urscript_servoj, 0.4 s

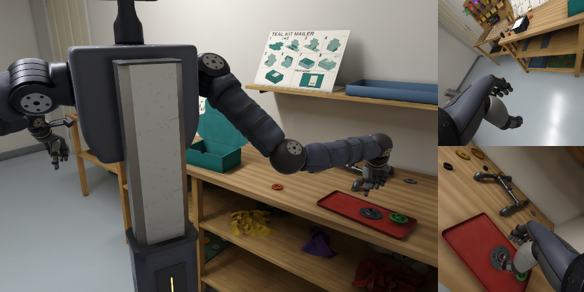R joints -51 16 94 71 75 -63 -43, -142 -723 880, 1 0 -100, 54 -84 0, 48, tips 15 15 124, 21 78 125, 4 79 125, -13 79 122, -27 81 109. L joints 35 66 -56 131 39 -61 45, 435 216 953, 0 -1 -100, -94 35 0, 61, tips 15 -9 125, 21 -85 125, 4 -85 125, -13 -86 122, -27 -88 109. Torso joints 774. Base. Camera -782 169 1381, 84 -42 -33, -45 -89 -1
servoj([-0.8951, 0.2816, 1.6400, 1.2435, 1.3022, -1.0954, -0.7460]) # right
rq_move(127) # right
set_thumb([0.015, 0.015, 0.124]) # right
set_index([0.021, 0.078, 0.125]) # right
set_middle([0.004, 0.079, 0.125]) # right
set_ring([-0.013, 0.079, 0.122]) # right
set_little([-0.027, 0.081, 0.109]) # right
servoj([0.6177, 1.1597, -0.9804, 2.2805, 0.6827, -1.0608, 0.7797]) # left
rq_move(92) # left
set_thumb([0.015, -0.009, 0.125]) # left
set_index([0.021, -0.085, 0.125]) # left
set_middle([0.004, -0.085, 0.125]) # left
set_ring([-0.013, -0.086, 0.122]) # left
set_little([-0.027, -0.088, 0.109]) # left
set_torso([0.774])
set_base([0.000, 0.000, 0.0000])

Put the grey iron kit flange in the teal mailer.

servoj([-0.8760, 0.3296, 1.6447, 1.0883, 1.3301, -1.0624, -0.8682]) # right
rq_move(128) # right
set_thumb([0.015, -0.008, 0.125]) # left
set_index([0.021, -0.086, 0.125]) # left
set_little([-0.028, -0.088, 0.110]) # left
set_base([0.000, 0.000, -0.0001])
